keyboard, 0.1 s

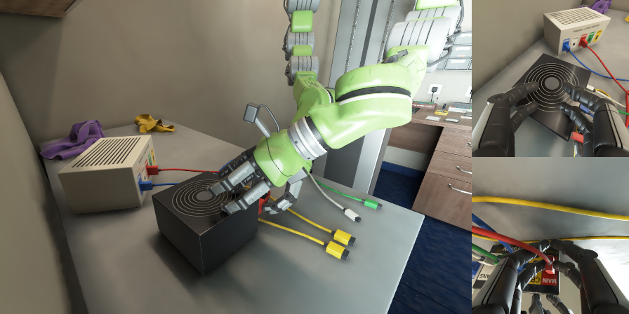R 58 289 379, -50 76 -42, 71 8 -70, 0, tips 18 -8 146, 18 8 147, -18 10 142, -18 -12 144. L -22 208 326, -74 63 22, 29 1 96, 36, tips 19 26 146, 18 -26 147, -18 -28 147, -18 24 147. Base. Camera 325, -1 41 91, 100 2 0

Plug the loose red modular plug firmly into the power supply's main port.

R> a1 s1 x1 L> x1 ring 0 1 0
